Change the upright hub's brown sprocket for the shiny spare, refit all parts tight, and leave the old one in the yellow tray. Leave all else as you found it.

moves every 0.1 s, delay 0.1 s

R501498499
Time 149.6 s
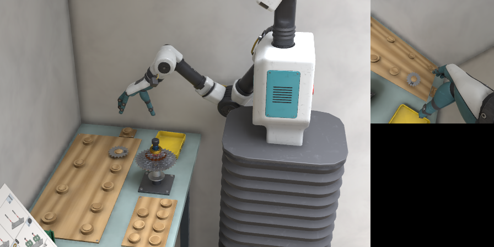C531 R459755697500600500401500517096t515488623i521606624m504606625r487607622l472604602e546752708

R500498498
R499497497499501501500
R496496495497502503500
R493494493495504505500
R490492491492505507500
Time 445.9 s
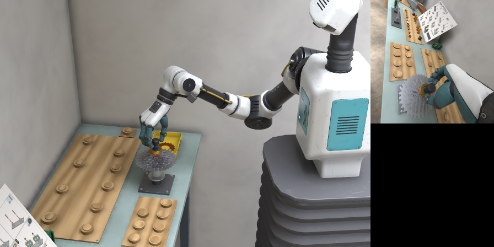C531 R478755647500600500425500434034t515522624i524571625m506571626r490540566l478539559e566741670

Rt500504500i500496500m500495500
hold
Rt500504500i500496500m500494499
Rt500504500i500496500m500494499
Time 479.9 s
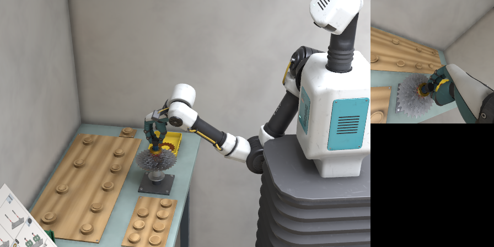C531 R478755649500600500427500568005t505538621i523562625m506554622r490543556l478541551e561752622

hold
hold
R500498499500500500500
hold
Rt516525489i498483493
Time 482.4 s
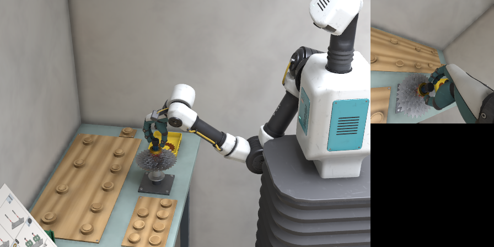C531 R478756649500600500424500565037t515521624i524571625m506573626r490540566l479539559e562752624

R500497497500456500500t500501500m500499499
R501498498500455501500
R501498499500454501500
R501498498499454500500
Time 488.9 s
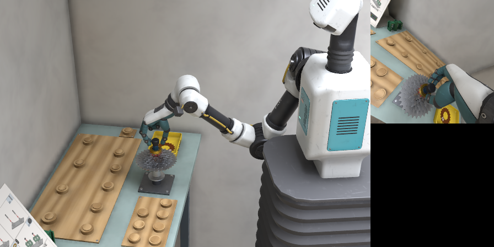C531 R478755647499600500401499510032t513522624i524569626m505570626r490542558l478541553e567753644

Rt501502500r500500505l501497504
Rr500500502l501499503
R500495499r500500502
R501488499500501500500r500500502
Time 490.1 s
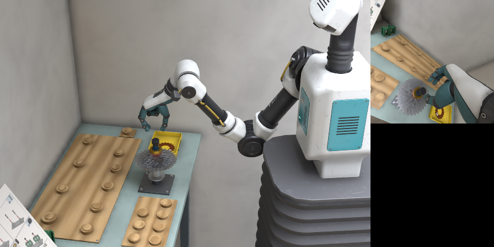C531 R478741648500600500402500517034t515522624i524571625m506571626r490540566l479539559e557749642

hold
R503489504500501500500t500489500i500510500m500511500
R505479510501503500500t500482500i500518500m500518500
R508466517501505500500
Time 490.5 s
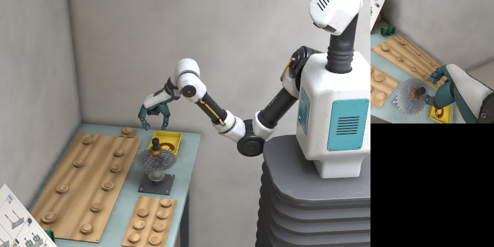C531 R478738649500600500402500519051t514514624i524580626m506580626r490540566l479539559e556747644

R510461520500506500500
R508465518500505501500
R505479511500503501500
hold
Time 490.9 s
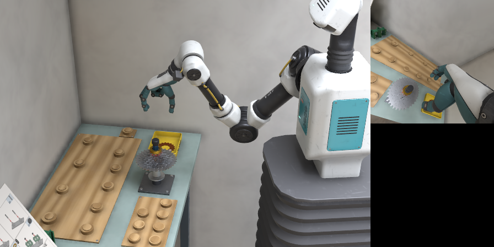C531 R481726656500600500403500525070t514504624i524589626m506589626r490540566l479539559e552742655

hold
R501498498
hold
hold
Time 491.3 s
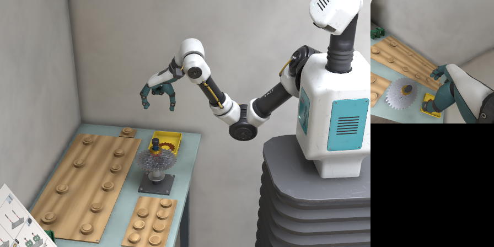C531 R481726656500600500403500525070t514504624i524589626m506589626r490540566l479539559e552741655

hold
hold
hold
hold
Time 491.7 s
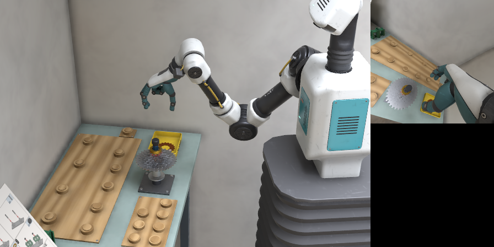C531 R481726656500600500403500525070t514504624i524589626m506589626r490540566l479539559e552741655

hold
hold
hold
hold
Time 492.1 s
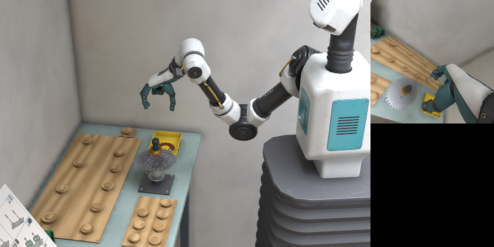C531 R481726656500600500403500525070t514504624i524589626m506589626r490540566l479539559e552741655

done
